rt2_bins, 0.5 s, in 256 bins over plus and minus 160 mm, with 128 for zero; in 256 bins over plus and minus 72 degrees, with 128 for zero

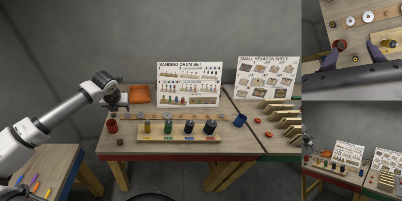R 705 150 185, 38 0 -92, 0 -100 0, 71. Base. Head 0 41. Camera 254 0 634, 75 0 -66, 0 -100 0

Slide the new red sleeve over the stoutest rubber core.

0 134 172 75 128 128 128 90 128 128 128 128 128
